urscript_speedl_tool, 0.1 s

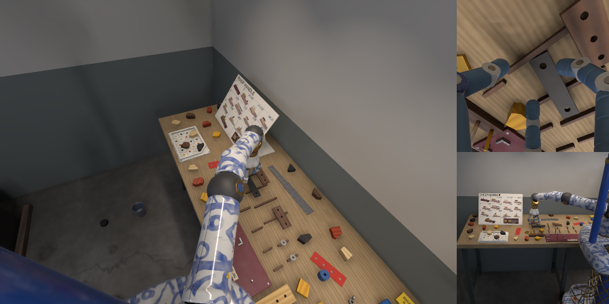R 118 786 587, 0 100 0, 75 0 -66, 58, tips 0 -37 147, 32 18 147, -32 18 146. Base. Camera 842, 3 74 68, 100 -4 0

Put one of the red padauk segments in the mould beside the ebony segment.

speedl(in_tool([0.013, 0.139, -0.002, 0.00, 0.00, -0.32]), a=5)
rq_move(151)
set_thumb([0.000, 0.000, 0.000])
set_index([0.000, 0.000, 0.000])
set_middle([0.000, 0.000, 0.000])
set_base([0.000, 0.000, 0.00])
